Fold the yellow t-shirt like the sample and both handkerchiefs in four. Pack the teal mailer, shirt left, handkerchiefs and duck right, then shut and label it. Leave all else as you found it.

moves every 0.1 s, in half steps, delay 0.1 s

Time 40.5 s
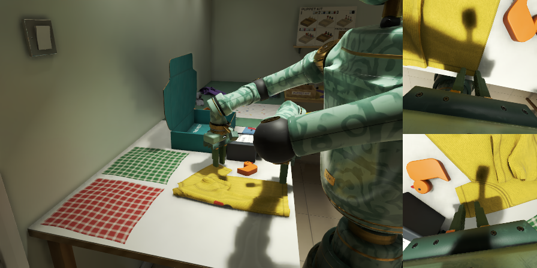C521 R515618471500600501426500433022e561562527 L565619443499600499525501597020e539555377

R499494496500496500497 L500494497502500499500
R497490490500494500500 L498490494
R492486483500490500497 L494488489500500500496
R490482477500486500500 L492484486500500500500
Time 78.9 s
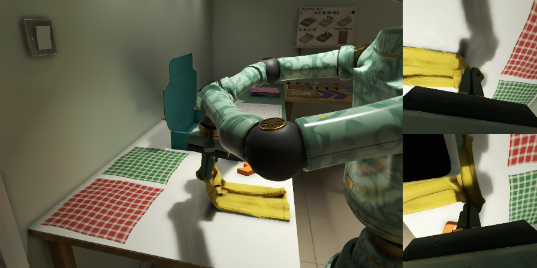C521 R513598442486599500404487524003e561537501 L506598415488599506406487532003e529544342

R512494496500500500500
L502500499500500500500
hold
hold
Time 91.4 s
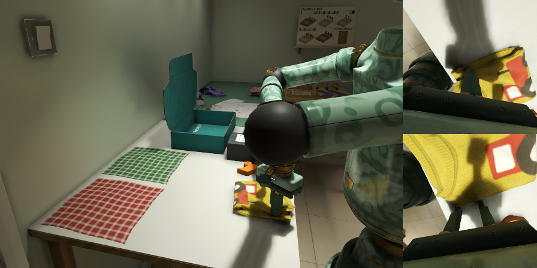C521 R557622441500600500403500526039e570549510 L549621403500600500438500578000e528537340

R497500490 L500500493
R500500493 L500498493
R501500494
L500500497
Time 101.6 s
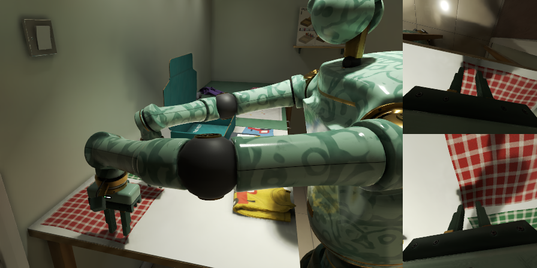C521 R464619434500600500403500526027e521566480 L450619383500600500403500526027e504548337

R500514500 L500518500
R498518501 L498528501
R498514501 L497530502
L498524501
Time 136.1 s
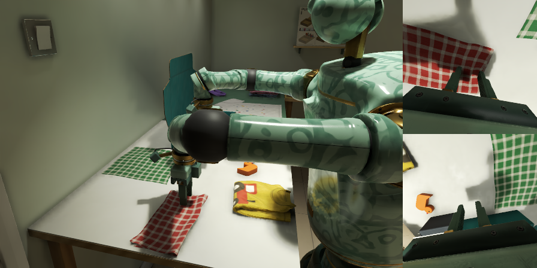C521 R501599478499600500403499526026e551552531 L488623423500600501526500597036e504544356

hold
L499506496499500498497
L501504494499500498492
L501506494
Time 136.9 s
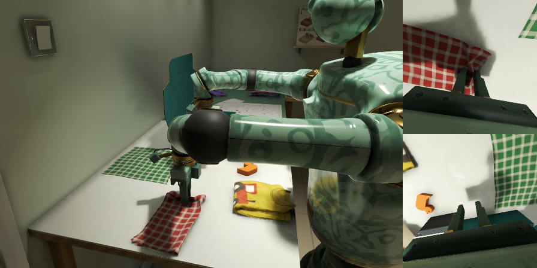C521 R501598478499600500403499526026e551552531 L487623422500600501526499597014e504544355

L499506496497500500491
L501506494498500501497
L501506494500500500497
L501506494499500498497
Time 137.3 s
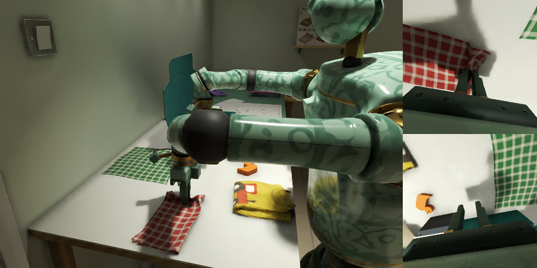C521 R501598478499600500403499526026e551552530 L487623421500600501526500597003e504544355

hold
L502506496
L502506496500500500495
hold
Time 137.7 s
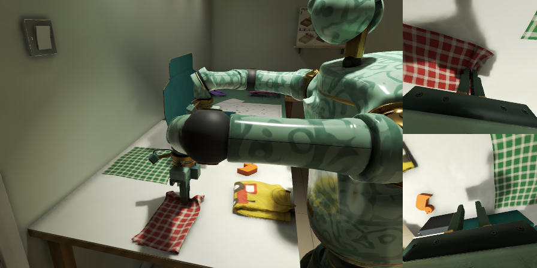C521 R501599478499600500403499526026e551552530 L487623421500600500526500597003e504544354

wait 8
L502500499
L500494497502500499500
L500486497504500499500
L499478496509500498500
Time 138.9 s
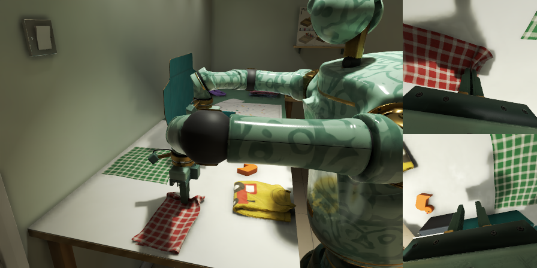C521 R501599478499600500403499526026e551552531 L487622421500600502526498597003e504543353

L500470493510500497500
L498464487514500495500
L494460479516500495500
L492462473516500495500
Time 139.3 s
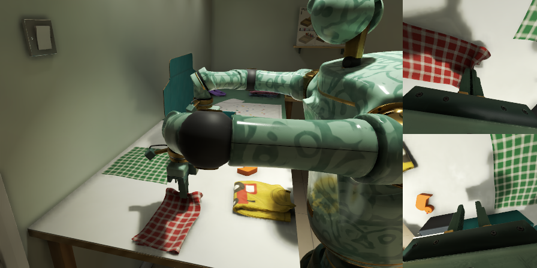C521 R501599478499600500403499526026e551552531 L486614417503599513526487596003e504541344

L490464467516500495500
L488468461516500495500
L488474457518500494500
L488482454518500494500
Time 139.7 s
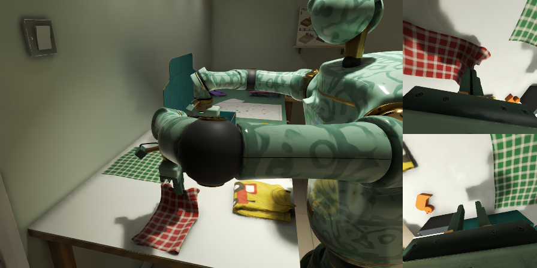C521 R501599478499600500403499526026e551552531 L483607409507597525525474593003e506541330

L485488454516500495500
L484494452516500495500
L486500451518500494500
L487508452519500496500
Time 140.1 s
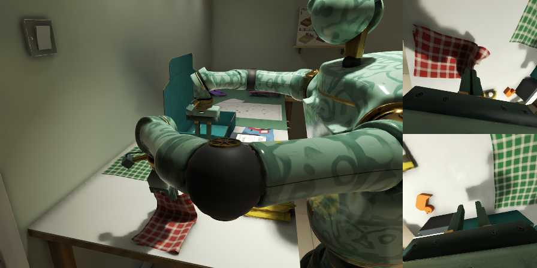C521 R501599478499600500403499526026e551552531 L480607399510592537524461589003e509545317

L486516455518500497500
L487522460516500495500
L489528466516500495500
L490532470516500495500
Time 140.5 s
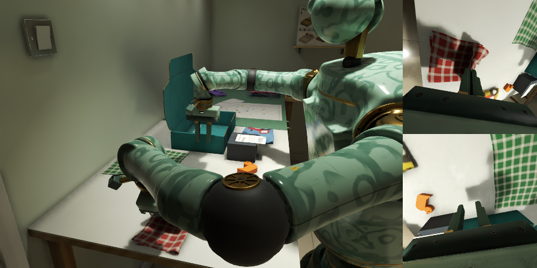C521 R501599478499600500403499526026e551552531 L478611391513587547523451584003e514551308

L492534476518500497500
L495532484516500495500
L498528491513498498500
L501522494509498498500
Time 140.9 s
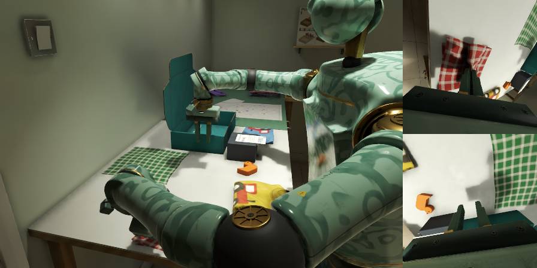C521 R501599478499600500403499526026e551552531 L476618387516581556521442578003e517558305

L500514497506500498500
L500508500504500499500
L501504502
hold
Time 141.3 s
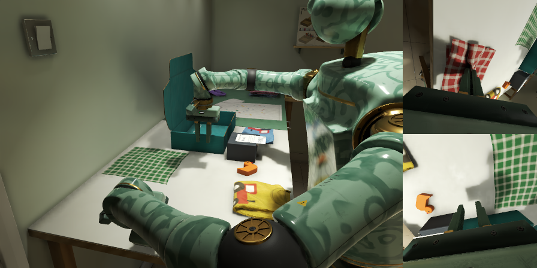C521 R501599478499600500403499526026e551552531 L476620387516579559520439577003e517560304

hold
L502500499502500499514
L503498500502500499518
L502494499496500501500
L499494496487500502500
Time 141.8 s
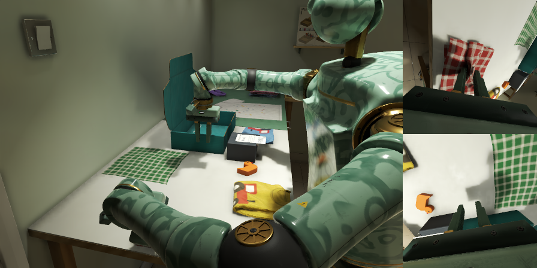C521 R501599478499600500403499526026e551552531 L476620387516580559520439577020e517560304

L500484493479502506500
L500474493472502509500
L502468499466500508500
L503466508464500509493
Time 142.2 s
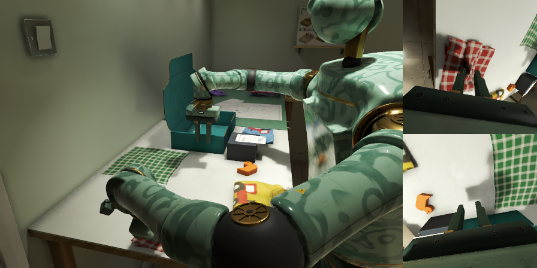C521 R501598478499600500403499526026e551552531 L476616386512588545523453585021e514552307

L505470516463500510500
L508478527462500509494
L510490533462500509500
L511500534463502510500
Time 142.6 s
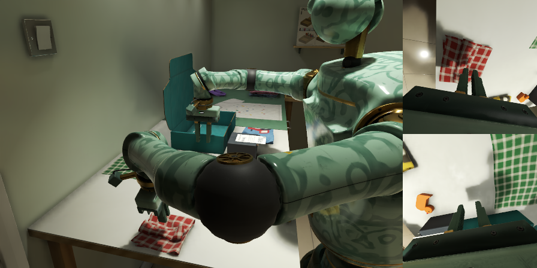C521 R501599478499600500403499526026e551552530 L477611390506598520525479594009e509542320

L510508533467500510500
L509512528472500509500
L505510516484500505500
L502502506494500502503
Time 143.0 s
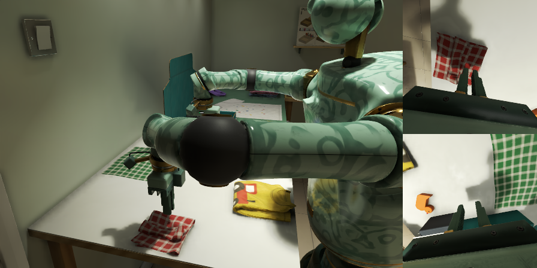C521 R501599478499600500403499526026e551552530 L479613397499600498526502597009e505538334

L502498499500500500503
L502498499500500500496
hold
hold
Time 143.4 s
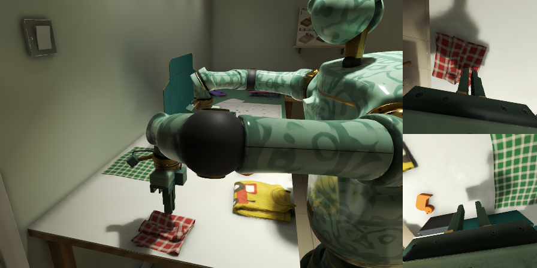C521 R501599478499600500403499526026e551552530 L479613397499600497526503597007e505538334

hold
L502512503
L504524505e498510507
L504530505500502500500e498512507
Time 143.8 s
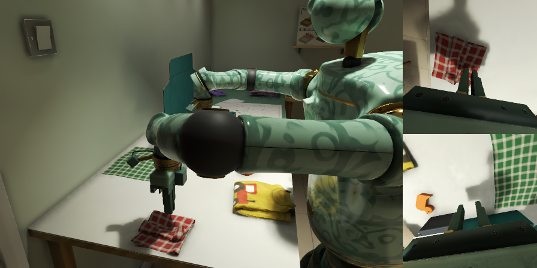C521 R501599478499600500403499526026e551552531 L479616397499600497525503597007e505539335

L502526503e500510503
L504516502
hold
hold
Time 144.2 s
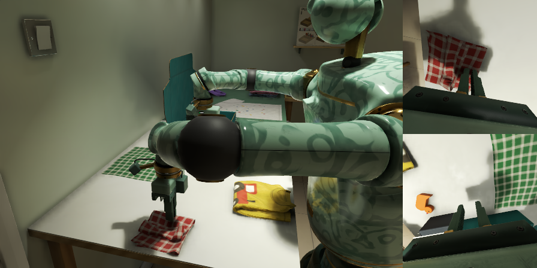C521 R501599478499600500403499526026e551552531 L480619398499600497526503596007e505540336

hold
L500504500
L499516498503498500500
L499520498
L500512500500500500497
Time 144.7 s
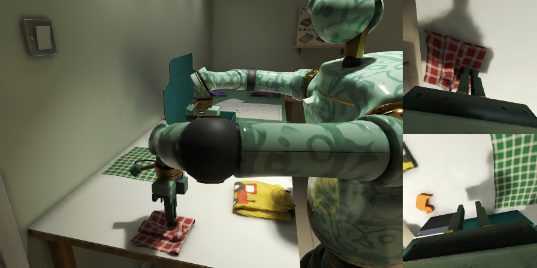C521 R501599478499600500403499526026e551552530 L479622398499600498526502597007e505542335

hold
L502502499500500500508
hold
hold
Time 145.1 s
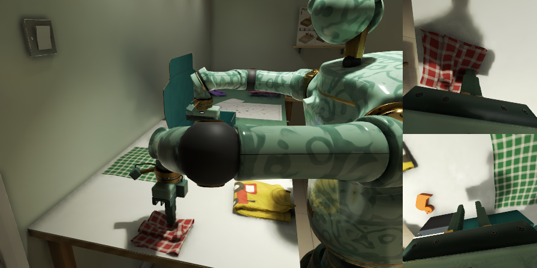C521 R501598478499600500403499526026e551552530 L479622398499600498526502597006e505543336

L500502497500500500508
L501502494
L498502491500500500508
L497502490
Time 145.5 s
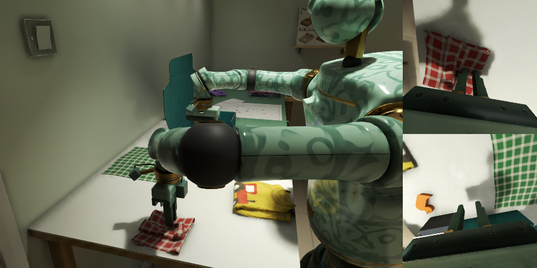C521 R501599478499600500403499526026e551552530 L479622397499600498526502597022e505543335

L498502491500500500508
L500502490
L499502488498500501508
L499502488
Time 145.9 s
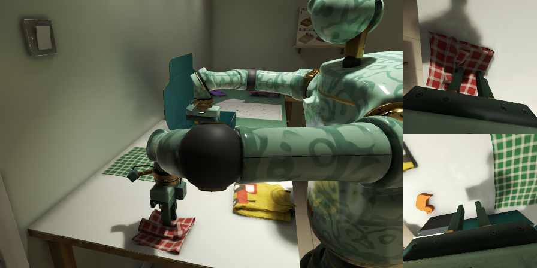C521 R501599478499600500403499526026e551552531 L479622395499600498526502597038e505543333

L499502488500500500508
L499502488
L498502491499500498508
L497502490497500500500
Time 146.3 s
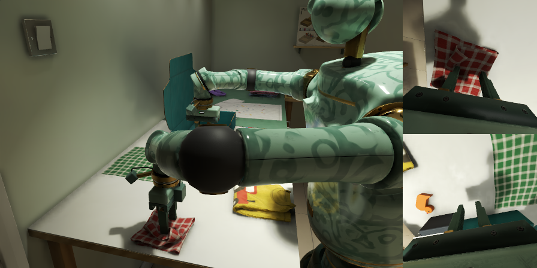C521 R501599478499600500403499526026e551552530 L478622393499600499526502597054e505542331

L499502488498500501508
L499502488
L499504488500500500508
L499502488
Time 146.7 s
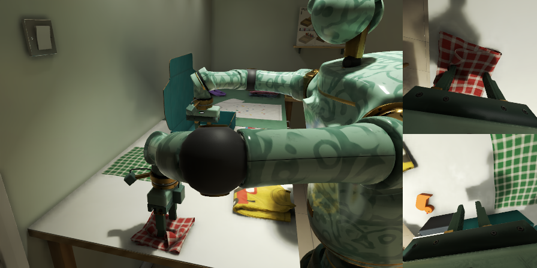C521 R501598478499600500403499526026e551552530 L477622391499600499526502597070e506542330

L500502490497500500508
L499502488
L497504490497500500508
L499504488
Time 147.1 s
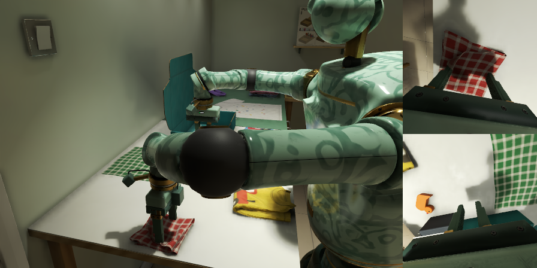C521 R501599478499600500403499526026e551552530 L477622389499600498526502597086e506542329

L499504488500500500508
L499502488
L498502491
L501504494
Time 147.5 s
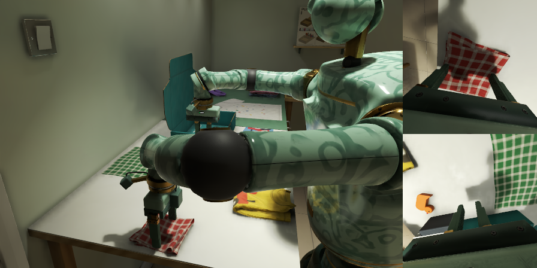C521 R501599478499600500403499526026e551552531 L476622388499600499526502597094e506542327

hold
hold
L502500499
L502496499497500500497
R499498498 L502490499
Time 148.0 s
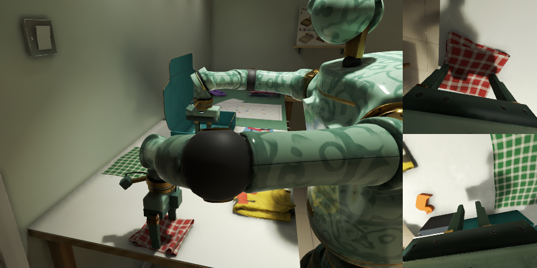C521 R501599478499600500403499526026e551552530 L476622387499600498526502597091e506542327

R499498496 L502484499
R498498494500498500500 L502478499498500501500
R495500494 L500476500
R493500490 L501476502497496500500
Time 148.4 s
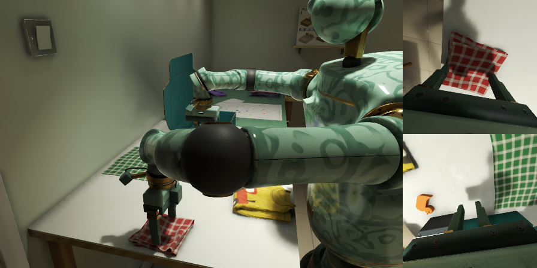C521 R500598477499600500403499525026e550552530 L476618387499600497526503597091e507539327

R492500489502498499500 L501476502497490500492
R489498486 L500476503500480500500
R490500483500498500500 L499478506502470499494
R488502481 L499478508500466500500
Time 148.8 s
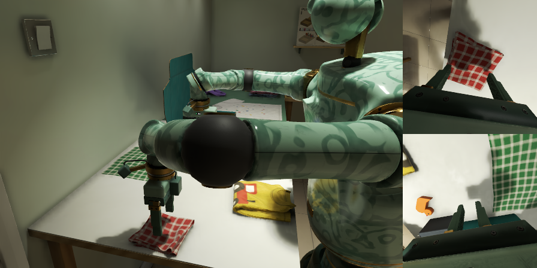C521 R498599473500600500403500523026e546552527 L476613388500600497509503600077e507537327

R486502481500498500500 L498478514501466502494
R483502480500496500500 L499480516501464502500
R480504477500496500503 L496482515502464499494
R481504474 L496482518502464499500
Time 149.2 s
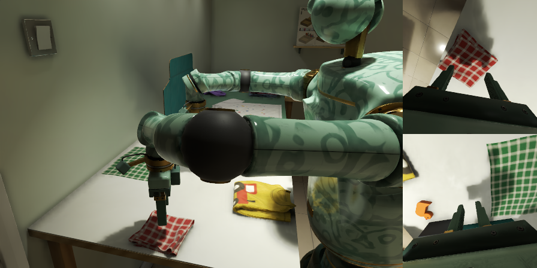C521 R494599469500600500402500521029e542552523 L476609391500600498486502599065e506536329

R481504474500498500500 L494484519500466500494
R481504474 L496488521501466502500
R482504476500498503500 L497490520501464502495
R480504477500498503500 L498494517500464500500
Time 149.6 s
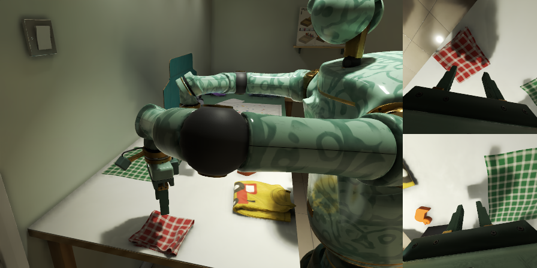C521 R490601464500600500402500520029e537553518 L475607395500600499461501592054e506536332

R482502479500496500500 L496496518500464500496
R483504478500496500500 L496498518500464500500
R483504478 L498498517500464500497
R485504476500498503500 L499498518500464500500
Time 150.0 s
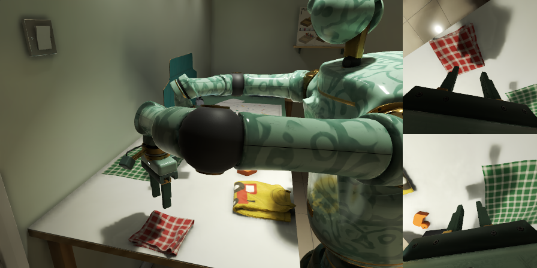C521 R486602459500600500402500518029e533554514 L474606399501600499438502578047e505537336

R483504478500496500500 L499498518500462500496
R483504478500496500500 L496500518500462500500
R483506478 L497500520501464502496
R483506478500498503500 L497498520501464502500
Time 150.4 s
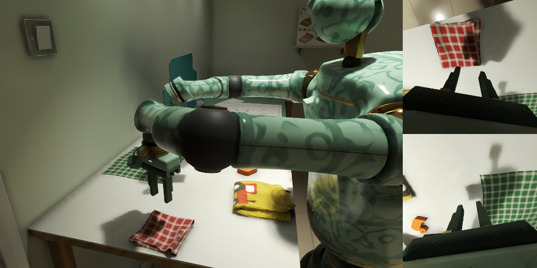C521 R482603454500600500401500516029e530555509 L473606403501600500417501556039e504539339

R485506476498496501500 L499498518500464500496
R484506475500496500500 L497498520500462500500
R483506478 L497500520500462500497
R484506479501498502500 L497500520500466500500
